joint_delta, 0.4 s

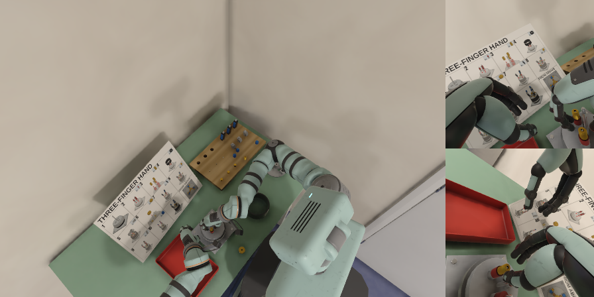R joints 58 41 -69 128 57 -90 87, 377 -13 922, 4 1 -100, 80 60 4, 20, tips 13 23 105, 20 56 106, 6 56 105. L joints 73 61 -81 136 43 -70 126, 407 56 980, 7 -40 -91, -97 17 -15, 24, tips 13 -21 104, 18 -58 105, 4 -58 105. Torso joints 282. Base. Camera 130 259 2086, 30 -44 -85, -84 -54 -1

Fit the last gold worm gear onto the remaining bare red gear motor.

R518599550556578523466503t500498500i500502500m500501500 L442507487507304558450499t500500500i500500501m500500500 T501
